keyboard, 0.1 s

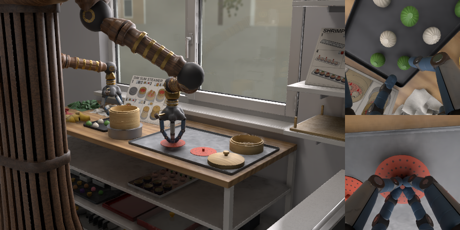R -2 622 1938, 0 100 0, 0 0 100, 8, tips 0 -13 179, 13 0 179, 0 15 179, -14 0 179. L -386 609 2471, 3 100 -4, -76 0 -65, 43, tips 0 31 179, 146 0 158, 0 -32 179, -146 0 157. Base. Camera 670, 0 25 97, 100 0 0

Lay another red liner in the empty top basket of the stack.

R> a12 r15 w10 x8
